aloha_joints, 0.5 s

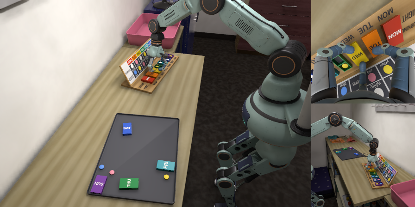R joints 23 49 71 15 55 -51, 563 -204 39, 3 17 -99, 95 31 8, 46, tips 0 -31 136, 27 16 133, -27 14 135. Torso joints 271. Base. Camera 305 907 741, 17 -75 -64, -98 -22 0
[0.402, 0.863, 1.236, 0.270, 0.964, -0.885, 0.32, 0.000, -0.031, 0.136, 0.027, 0.016, 0.133, -0.027, 0.014, 0.135, 0.271, 0.000, 0.000, 0.000]

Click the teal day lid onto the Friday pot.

[0.344, 0.739, 1.386, 0.272, 0.943, -0.819, 0.35, 0.000, -0.032, 0.135, 0.029, 0.017, 0.134, -0.029, 0.016, 0.134, 0.272, 0.000, 0.000, 0.000]
